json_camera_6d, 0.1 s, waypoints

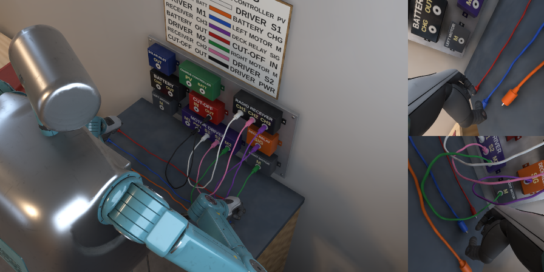R 102 269 1493, 34 73 59, 47 -67 57, 10, tips 17 29 106, 18 65 108, 6 43 75. L -336 0 1719, -27 43 86, -61 61 -50, 10, tips 17 -29 106, 18 -65 108, 7 -44 74. Base. Camera 1308, 0 -67 -74
{"right": {"position": [0.102, 0.269, 1.493], "rotation": [-0.816, -0.081, 0.572, 0.468, -0.674, 0.572], "gripper": 0.010, "thumb": [0.017, 0.029, 0.106], "index": [0.018, 0.065, 0.108], "middle": [0.006, 0.043, 0.075]}, "left": {"position": [-0.336, 0.000, 1.719], "rotation": [0.740, 0.666, -0.096, -0.614, 0.611, -0.500], "gripper": 0.010, "thumb": [0.017, -0.029, 0.106], "index": [0.018, -0.065, 0.108], "middle": [0.007, -0.044, 0.074]}, "base": [0.000, 0.000, 0.000]}

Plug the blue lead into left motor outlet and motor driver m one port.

{"right": {"position": [0.092, 0.272, 1.504], "rotation": [-0.831, -0.069, 0.552, 0.440, -0.689, 0.576], "gripper": 0.009, "thumb": [0.017, 0.029, 0.106], "index": [0.017, 0.065, 0.108], "middle": [0.006, 0.044, 0.075]}, "left": {"position": [-0.336, 0.009, 1.728], "rotation": [0.735, 0.670, -0.102, -0.622, 0.606, -0.496], "gripper": 0.010, "thumb": [0.017, -0.029, 0.106], "index": [0.017, -0.065, 0.108], "middle": [0.007, -0.044, 0.073]}, "base": [0.000, 0.001, 0.000]}
